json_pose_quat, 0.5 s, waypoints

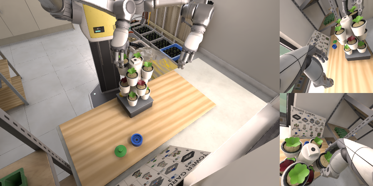R 523 -7 340, 0 0 -100, 79 -61 0, 45, tips 13 18 134, 26 80 136, 7 78 135, -11 46 60. L 605 297 318, 0 0 -100, -67 74 0, 68, tips 12 -9 134, 25 -93 135, 7 -93 135, -11 -44 71. Camera 1094 -166 795, -59 27 -76, 38 92 3
{"right": {"position": [0.523, -0.007, 0.340], "rotation": [0.000, 0.899, 0.439, 0.001], "gripper": 0.045, "thumb": [0.013, 0.018, 0.134], "index": [0.026, 0.080, 0.136], "middle": [0.007, 0.078, 0.135], "ring": [-0.011, 0.046, 0.060]}, "left": {"position": [0.605, 0.297, 0.318], "rotation": [0.001, 0.360, -0.933, -0.002], "gripper": 0.068, "thumb": [0.012, -0.009, 0.134], "index": [0.025, -0.093, 0.135], "middle": [0.007, -0.093, 0.135], "ring": [-0.011, -0.044, 0.071]}}

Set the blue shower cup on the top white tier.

{"right": {"position": [0.545, -0.009, 0.380], "rotation": [0.001, 0.893, 0.451, 0.001], "gripper": 0.075, "thumb": [0.011, 0.005, 0.134], "index": [0.026, 0.096, 0.136], "middle": [0.007, 0.096, 0.135], "ring": [-0.011, 0.043, 0.070]}, "left": {"position": [0.604, 0.297, 0.319], "middle": [0.007, -0.093, 0.136]}}
